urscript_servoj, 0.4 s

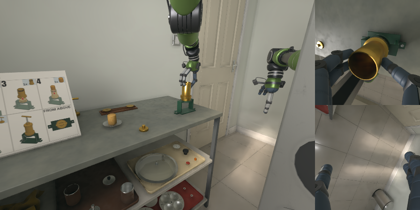R joints 31 0 95 3 -108 3, 445 -429 872, 39 -22 -89, 74 -51 45, 126, tips 0 -75 146, 12 74 147, -12 74 147. L joints -27 40 48 13 -74 138, 622 -50 946, -13 33 -93, 35 -86 -36, 47, tips 0 32 145, 12 -32 146, -12 -32 147. Torso joints 748. Base. Camera -187 296 1093, 93 -19 -30, -20 -98 0
servoj([0.5326, -0.0078, 1.6623, 0.0474, -1.8818, 0.0573]) # right
rq_move(0) # right
set_thumb([0.000, -0.075, 0.146]) # right
set_index([0.012, 0.074, 0.147]) # right
set_middle([-0.012, 0.074, 0.147]) # right
servoj([-0.4788, 0.7013, 0.8458, 0.2201, -1.2907, 2.4032]) # left
rq_move(160) # left
set_thumb([0.000, 0.032, 0.145]) # left
set_index([0.012, -0.032, 0.146]) # left
set_middle([-0.012, -0.032, 0.147]) # left
set_torso([0.748])
set_base([0.000, 0.000, 0.0000])

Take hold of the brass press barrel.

servoj([0.5312, -0.0088, 1.6636, 0.0468, -1.8818, 0.0586]) # right
servoj([-0.4875, 0.6318, 0.9665, 0.3243, -1.6682, 1.3514]) # left
rq_move(189) # left
set_thumb([0.000, 0.015, 0.141]) # left
set_index([0.012, -0.018, 0.143]) # left
set_middle([-0.012, -0.018, 0.144]) # left
set_base([0.000, 0.000, 0.0001])
